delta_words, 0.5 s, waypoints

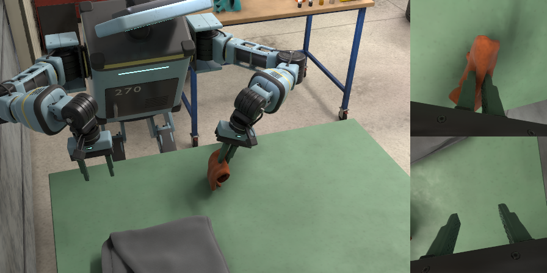R -292 917 1092, 11 99 1, -98 11 -15, 58. L 55 987 1240, -34 94 -6, -93 -35 -12, 10. Base. Camera 1091, 0 59 81, 100 0 0

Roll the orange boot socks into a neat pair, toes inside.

R right 0 L right 59 up 32 away 14 tipaway 1 cw 1 tipright 7 close 3
